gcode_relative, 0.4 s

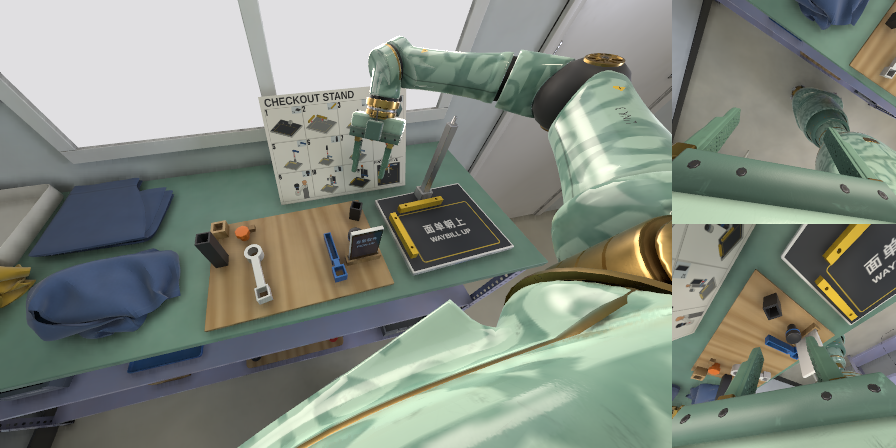R 490 -326 178, -22 28 -93, -79 -61 0, 57. L 276 366 346, 0 0 -100, 0 -100 0, 110. Base. Head -30 52. Camera 153 -38 531, 53 -31 -79, -51 -86 0

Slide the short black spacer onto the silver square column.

T1 G91 G1 X3.1 Y18.3 Z-62.6 A0.2 B0.6 C4.4 S56.6
